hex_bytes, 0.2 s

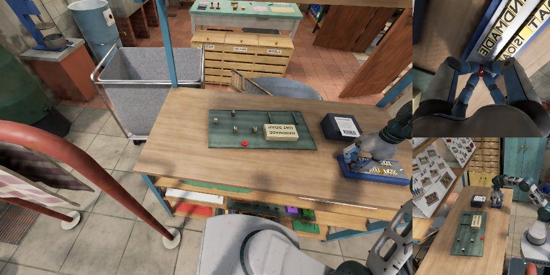R 595 595 338, 0 100 1, -35 0 -94, 18, tips 0 -18 156, 19 0 157, 0 18 156, -19 0 158. Base. Camera 651, 0 79 61, 100 0 0

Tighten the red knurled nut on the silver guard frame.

8007FE80F8007FF7E3FB78007D48098378008188008268167CB80081B800800800
